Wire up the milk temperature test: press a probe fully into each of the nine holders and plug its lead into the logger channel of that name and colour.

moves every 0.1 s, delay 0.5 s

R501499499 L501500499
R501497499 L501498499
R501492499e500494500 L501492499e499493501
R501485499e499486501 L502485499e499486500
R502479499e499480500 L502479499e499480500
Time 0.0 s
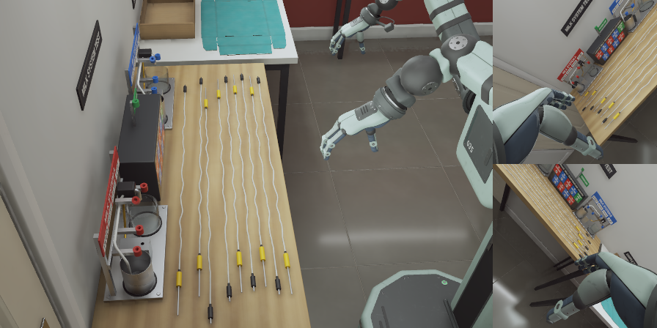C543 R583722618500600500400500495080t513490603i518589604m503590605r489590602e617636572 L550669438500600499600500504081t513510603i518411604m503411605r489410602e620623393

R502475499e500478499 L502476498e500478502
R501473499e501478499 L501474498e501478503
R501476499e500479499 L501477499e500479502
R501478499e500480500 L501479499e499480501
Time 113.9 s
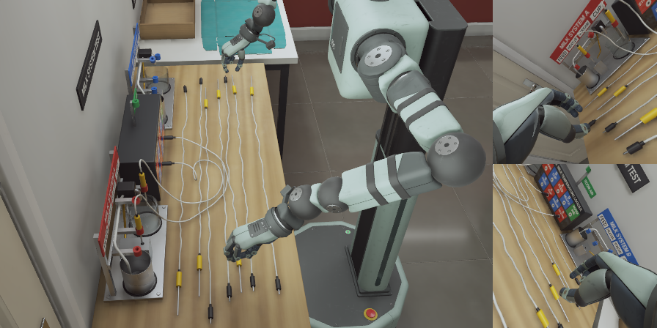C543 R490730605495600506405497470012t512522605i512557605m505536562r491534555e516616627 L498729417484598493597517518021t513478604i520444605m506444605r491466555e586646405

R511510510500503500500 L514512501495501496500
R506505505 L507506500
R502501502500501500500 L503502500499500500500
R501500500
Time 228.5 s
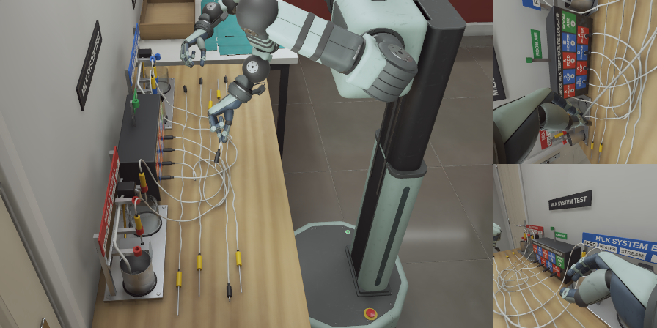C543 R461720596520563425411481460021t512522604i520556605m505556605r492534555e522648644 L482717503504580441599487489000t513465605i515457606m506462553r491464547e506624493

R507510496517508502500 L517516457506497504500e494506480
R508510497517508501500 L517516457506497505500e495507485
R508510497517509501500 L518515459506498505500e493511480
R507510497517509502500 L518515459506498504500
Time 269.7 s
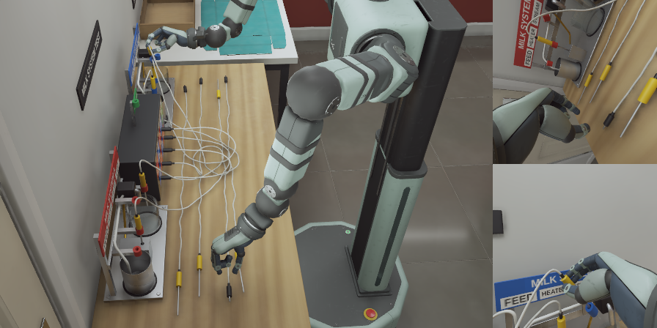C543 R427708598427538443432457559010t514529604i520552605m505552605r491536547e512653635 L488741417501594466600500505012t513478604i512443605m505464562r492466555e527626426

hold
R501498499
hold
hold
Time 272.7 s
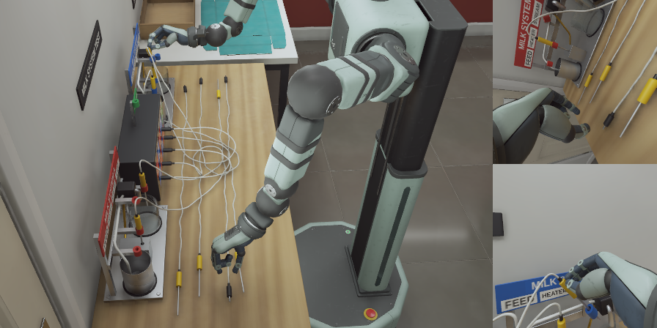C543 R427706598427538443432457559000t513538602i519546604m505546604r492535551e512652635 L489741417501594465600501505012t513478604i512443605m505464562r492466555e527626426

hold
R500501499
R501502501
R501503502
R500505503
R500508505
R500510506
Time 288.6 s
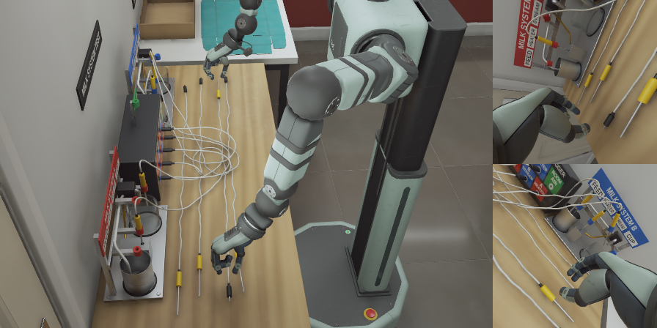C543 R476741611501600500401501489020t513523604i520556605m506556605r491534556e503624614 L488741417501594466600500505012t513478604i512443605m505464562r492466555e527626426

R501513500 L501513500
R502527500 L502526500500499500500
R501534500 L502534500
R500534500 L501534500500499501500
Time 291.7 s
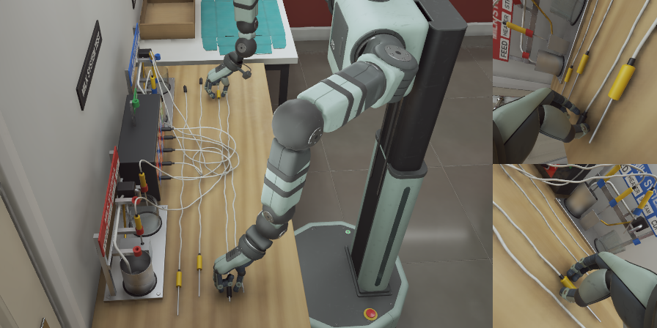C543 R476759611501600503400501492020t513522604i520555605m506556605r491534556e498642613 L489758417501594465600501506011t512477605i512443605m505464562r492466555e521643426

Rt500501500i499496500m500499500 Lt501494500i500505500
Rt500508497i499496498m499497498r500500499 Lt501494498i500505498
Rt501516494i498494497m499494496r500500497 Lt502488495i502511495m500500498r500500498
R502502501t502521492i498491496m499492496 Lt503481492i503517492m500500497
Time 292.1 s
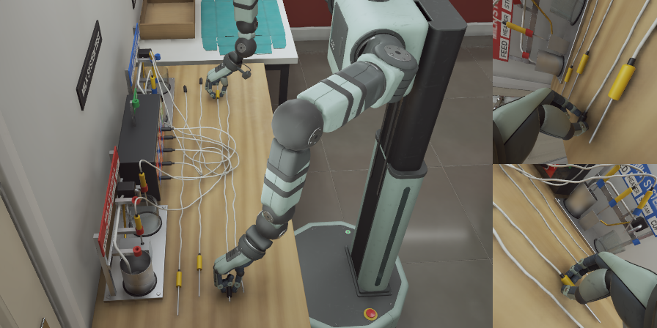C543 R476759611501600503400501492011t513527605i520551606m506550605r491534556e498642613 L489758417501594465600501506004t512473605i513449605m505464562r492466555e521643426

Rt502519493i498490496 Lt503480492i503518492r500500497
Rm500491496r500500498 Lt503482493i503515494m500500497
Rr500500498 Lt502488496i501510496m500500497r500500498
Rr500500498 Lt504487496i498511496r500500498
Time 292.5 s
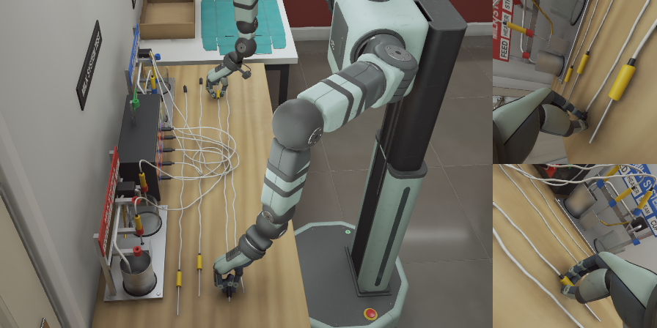C543 R476759611501600503400501492009t513527605i520549606m505549605r491534555e498642613 L489758417501594465600501506001t512471605i513451606m505464562r492466555e521643426

Lt505485495i499513495m500500497r500500498
Rr500500498 Li502514494r500502498
Lm500500499
Lt503484494
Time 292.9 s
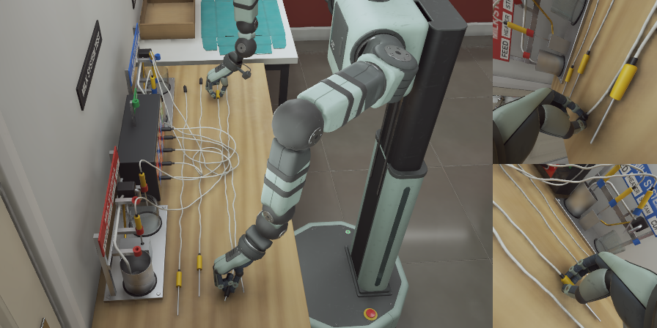C543 R476759611501600503400501492008t513529604i521549605m506549605r491534552e498642613 L489758416501594465600501506000t510470604i517453605m505464559r492466552e521643426

Rr500501498
hold
hold
hold
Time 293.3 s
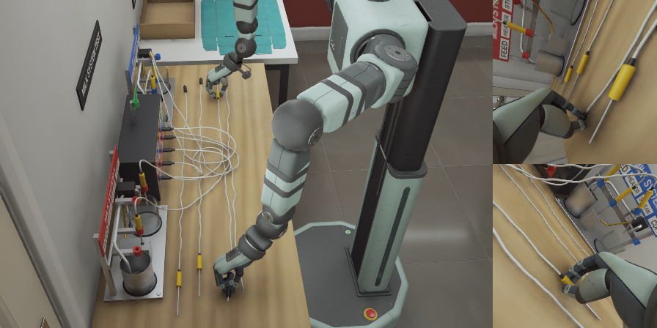C543 R476759611501600503400501492007t513529604i521549605m506549605r491534550e498642613 L489758417501594465600501506000t511470604i514452605m506463556r492467550e521644426

Rt503518493r500501499
hold
hold
Lt502492497i501507497
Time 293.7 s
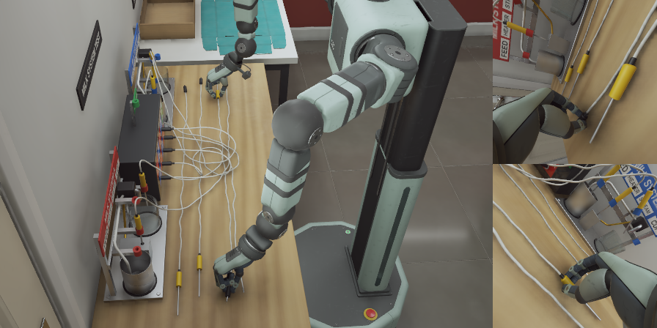C543 R476759611501600503400501492007t513529604i521549605m506549605r491535548e498642613 L489758416501594465600501506000t511470604i515452605m506464556r492468550e521643426

Lt501500500i500501500
Lt500501500i500499500
hold
Lt500500499i500498500
Li500498500
Lt500504499i500494500
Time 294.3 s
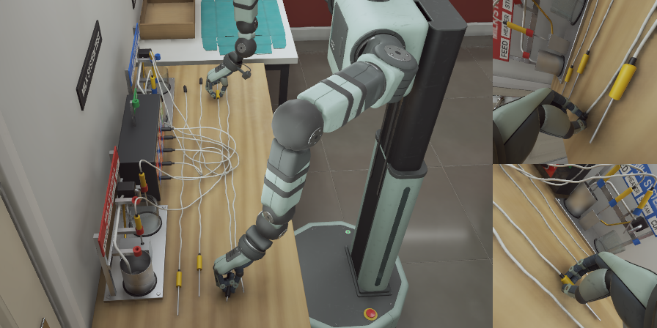C543 R476759611501600503400501492007t513529604i521549605m506549605r491536547e498642613 L489758416501594465600501506000t511470604i515452605m506464556r492468550e521643426

Lt501506500i498491501m500500503r500499503
Li498490501m500500505r500499504
L501499500t502502501i498491501m500500505
Li497493500m500500504r500499503
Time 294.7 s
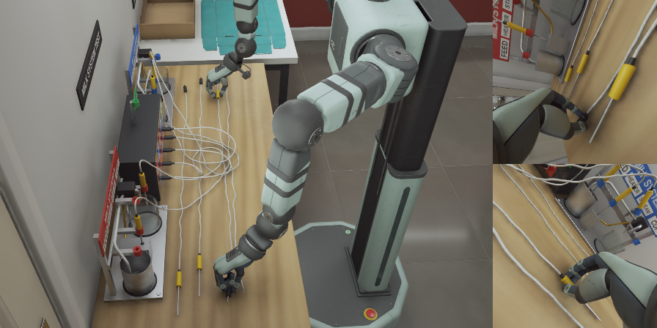C543 R476759611501600503400501492007t513529604i521549605m506549605r491536547e498642613 L489758416501594465600501506003t511473605i515451605m506464556r492468550e521643426

L501498500i498498500r500499502
Li499503500
L500498500i501505500r500500501
L500498500
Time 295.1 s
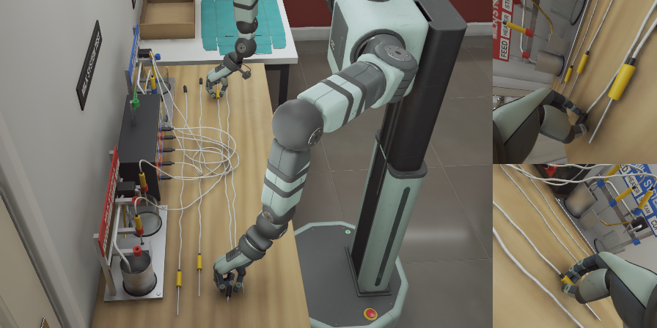C543 R476759611501600503400501492007t513529604i521549605m506549605r491536547e498642613 L489758417501594465600501506010t511478604i514445605m506464558r492467552e521643426

hold
Li500501500
L501499501
hold
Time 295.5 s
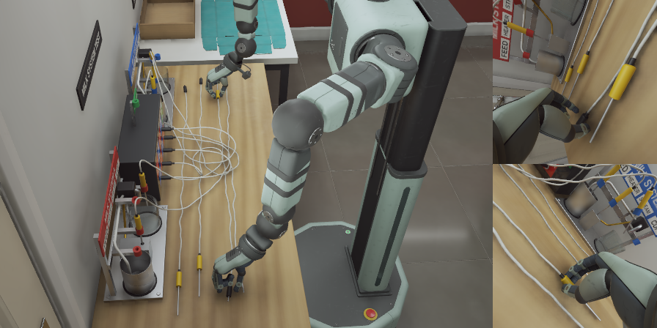C543 R476759611501600503400501492007t513529604i521549605m506549605r491536547e498642613 L489758416501594466600501506013t513478605i512440605m506464562r492466555e521643426

hold
L501501500
L501502500
hold
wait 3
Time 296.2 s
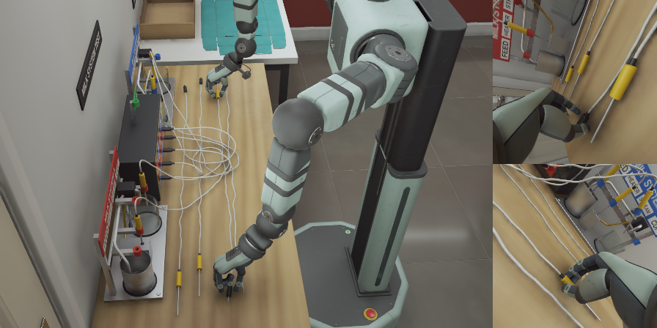C543 R476759611501600503400501492007t513529604i521549605m506549605r491536547e498642613 L489758416501594465600501506011t513478605i513444605m506464562r492466555e522643426

Lt500496500i500503500
Lt500495500i500505500
Lt500494500i500505500
Lt501494500i501505500
Lt501494500i501505500
Lt501494500i501505500
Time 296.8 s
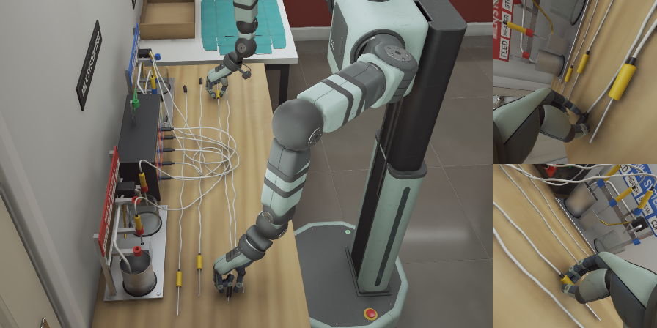C543 R476759611501600503400501492007t513529604i521549605m506549605r491536547e498642613 L489758416501594465600501506011t512478605i513444605m506464562r492466555e521643426

Lt501497499i500502499
Lt502491497i501508497m500500499r500500499
Lt502484494i502515494m500500497r500500498
Lt503479492i503519492
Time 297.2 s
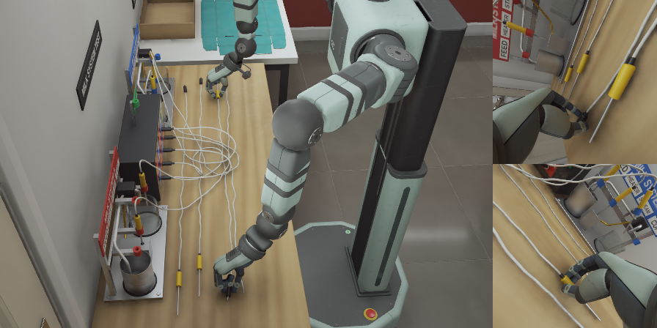C543 R476759611501600503400501492007t513529604i521549605m506549605r491536547e498642613 L489758416501594465600501506004t512473605i513449606m506464562r492466555e521643426

Lt503482493i503516493m500500497r500500497
Lt502488496i501510496m500500497
Lt502486495i499512495r500500498
Lt502491497i500508497m500500497r500500498
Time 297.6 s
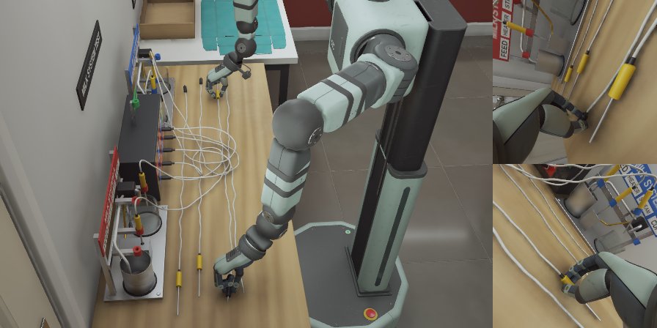C543 R476759611501600503400501492007t513529604i521549605m506549605r491536547e498642613 L489758416501594465600501506001t512471605i513451605m506464562r492466555e521643426

Lr500500498
Lt504483493m500500498r500502498
Lt504482493
hold
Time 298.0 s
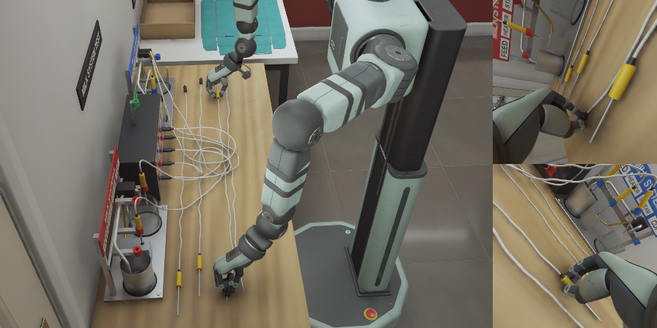C543 R476759611501600503400501492007t513529604i521549605m506549605r491536547e498642613 L489758416501594465600501506000t511470605i514451605m506464558r492466552e521643426

Lt503485495i502510497
Li502512496
Lt502487495
hold
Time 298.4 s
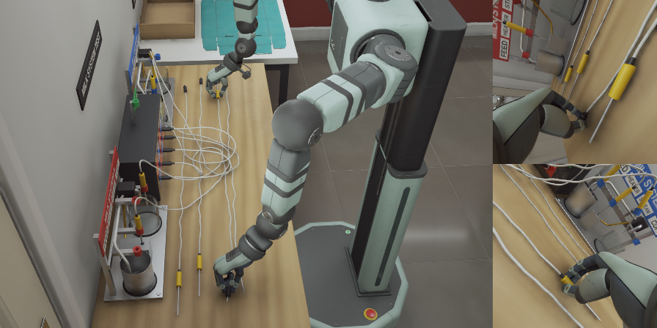C543 R476759611501600503400501492007t513529604i521549605m506549605r491536547e498642613 L489758416501594465600501506000t512469604i513450605m506463555r492467550e521643426

hold
hold
Rt503518493i498491497m498490495
hold
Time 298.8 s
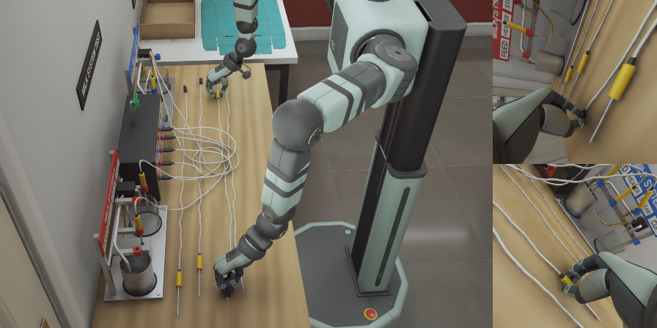C543 R476759611501600503400501492007t513529604i521549605m506549605r491536547e498642613 L489758416501594465600501506000t512467604i513448606m506464555r492468549e521643426

hold
R502488499498501501500 L501488502500502500500
R503472498495502502500 L500474504500504500500
R502457497493504504500m500492496 L500460507500507500500e511464499
R502450497491505505500 L501454511500510500500e513460501
R498452500488507506500 L500458517500513500500e511462505
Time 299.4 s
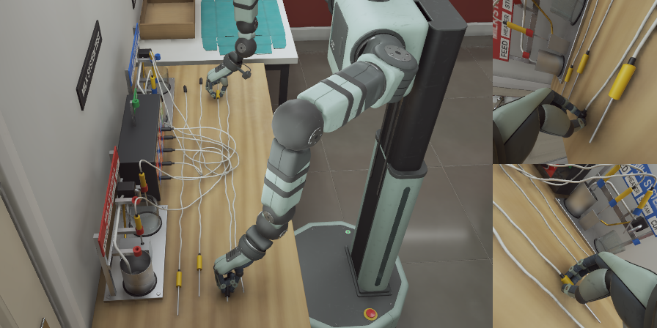C543 R476759611501600503400501492007t513529604i521549605m505548605r491536547e498642613 L489758416501594465600501506000t512467604i513449606m506464555r492468549e521643426

R494460505485508507500 L497466525500515500500
R491469508484509508500 L495476530500517500500
R489474510484509508500 L494483532500518500500
R489477511485509508500 L494486533500518500500
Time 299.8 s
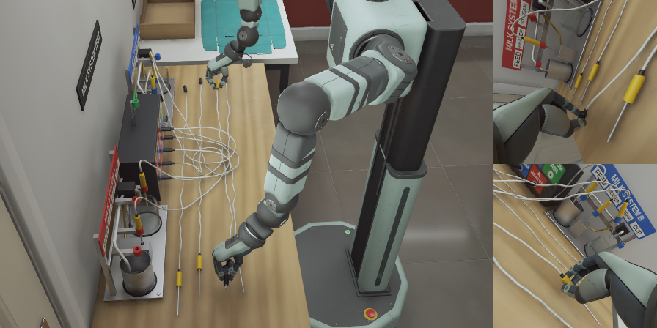C543 R476746609497600495400497496007t514529604i521549606m505548605r491536547e501634616 L488746419499594466600501499000t512467604i513449606m506464555r492468549e524634425

R490477510485509508500 L494486533500517500500
R490477509485509508500 L496487532500517500500
R490478509485509508500 L496487531500517500500
R490478509485509508500 L495487531500517500500
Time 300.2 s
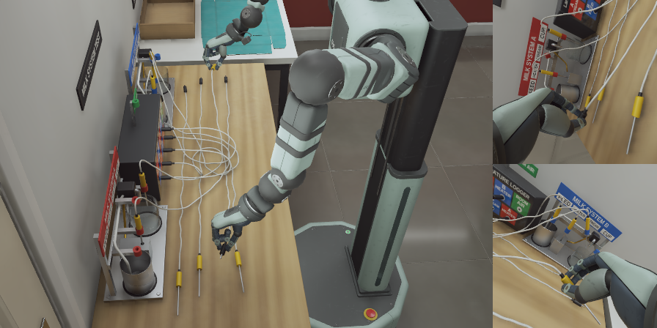C543 R473730611484596475401487511007t514529604i521549606m505548605r491536547e511622625 L487733430491594467597501475000t512467604i513449606m506464555r492468549e527620428

R490478509485509508500 L494487532500518500500
R489480509485509508500t501518493 L494487533500518500500
R489482508485509508500 L494489533501517500500
R488484508485509508500 L493492534501517500500
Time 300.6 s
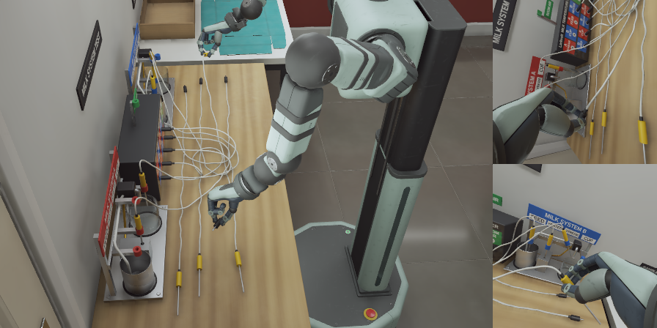C543 R467720614469585458406480528007t514529604i521549606m505548605r491536547e519621633 L484728444483594470587500451000t512467604i513449606m506464555r492468549e526615433

R488485507484509508500 L490494537500517500500
R488486507485509508500 L489498540500518500500
R488487507485509508500 L488501541500518500500
R488487506485509508500 L487502541501517500500
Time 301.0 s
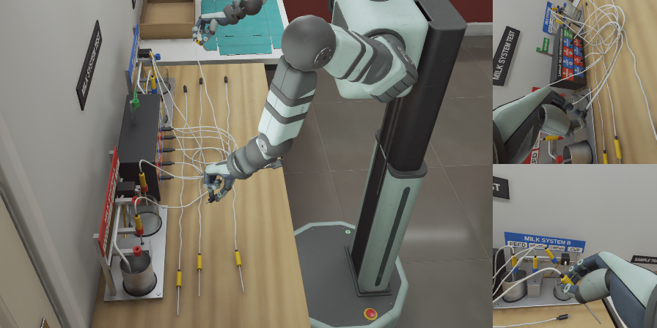C543 R461710618453570446414478545007t513529604i521549606m505548605r491536547e525623640 L480722458476594475571500430000t513467604i513449606m506464555r492468549e525611439

R488487506485509508500 L487502541501517500500
R487486506485509509500 L487503541500517500500
R487487505485509508500 L486505541500517500500
R484489505485509508500 L483513539501516500500
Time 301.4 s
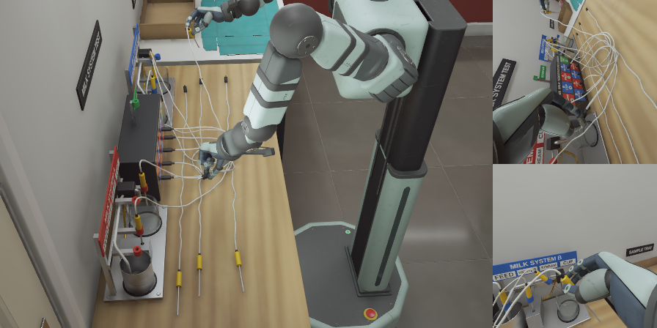C543 R455704621438550439424480561007t513529604i521549606m505549605r491536547e529628645 L475721475470594482551500414000t513467604i513449606m506464555r492468549e520610447

R479493504485509508500 L480521534501513500500
R474500503487508507500 L480525525500510500500
R471506502490506506500 L483524516500506501500
R476507500493504504500 L488518509501504501500
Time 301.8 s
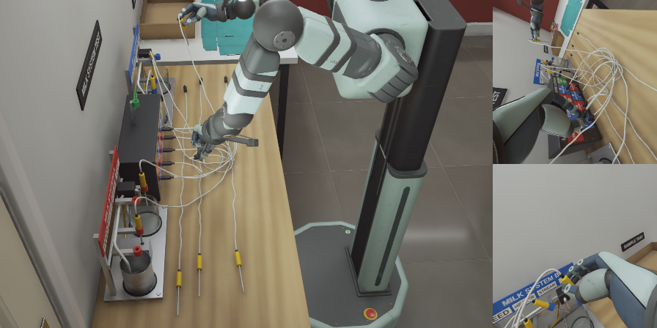C543 R448698624425527440435487575007t513529604i521549606m505549605r491536547e532635649 L469722494467594490527500404000t513467604i513449606m506464555r492468549e513613458

R485504499495503502500 L493511505
R494501499 L498505502
L501502500
R501499499
